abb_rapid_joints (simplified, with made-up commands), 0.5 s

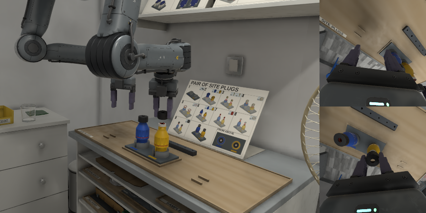R joints -21 6 -11 119 -68 -84 -134, 267 -115 182, 14 10 -98, 58 -82 0, 36. L joints -22 0 -9 115 -43 -94 -99, 270 138 164, 0 -1 -100, 50 -87 1, 70. Torso joints 706. Base. Camera -390 -792 398, 67 71 -20, 73 -68 6
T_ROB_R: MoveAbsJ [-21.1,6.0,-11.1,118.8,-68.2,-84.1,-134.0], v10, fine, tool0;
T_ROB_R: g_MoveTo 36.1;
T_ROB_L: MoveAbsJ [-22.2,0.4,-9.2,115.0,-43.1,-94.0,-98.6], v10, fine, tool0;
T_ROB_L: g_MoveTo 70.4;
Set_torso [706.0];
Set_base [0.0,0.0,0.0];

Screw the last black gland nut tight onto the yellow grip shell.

T_ROB_R: MoveAbsJ [-21.1,6.1,-11.3,118.8,-68.0,-84.1,-133.8], v10, fine, tool0;
T_ROB_R: g_MoveTo 1.1;
T_ROB_L: MoveAbsJ [-25.3,-0.4,-2.8,117.1,-34.5,-92.3,-87.0], v100, fine, tool0;
